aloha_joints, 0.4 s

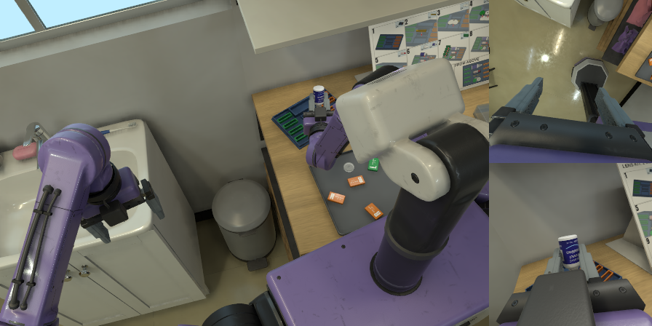R joints 108 -12 8 90 -111 -92 -167, 656 -223 928, 89 -45 -3, -45 -89 0, 31. L joints 159 80 60 120 9 -158 -67, 340 341 1205, 0 0 -100, 0 -100 0, 94. Torso joints 768. Base. Camera -71 197 1827, 56 -12 -82, -39 -91 -14
[2.767, 1.391, 1.049, 2.092, 0.159, -2.761, -1.165, 1.00, 1.885, -0.210, 0.140, 1.565, -1.930, -1.610, -2.921, 0.33, 0.768, 0.000, 0.000, 0.000]

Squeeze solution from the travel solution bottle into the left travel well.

[2.767, 1.391, 1.050, 2.092, 0.159, -2.761, -1.165, 1.00, 1.885, -0.210, 0.140, 1.565, -1.930, -1.611, -2.921, 0.01, 0.768, 0.000, 0.000, 0.000]
